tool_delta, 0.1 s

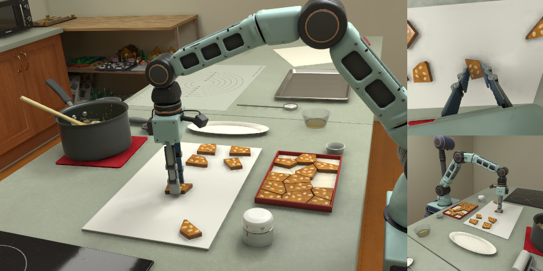R -109 537 984, 0 100 0, -14 0 -99, 35. Base. Camera 574, -3 39 92, 100 8 0

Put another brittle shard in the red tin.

R500500492500500500496 B500500500
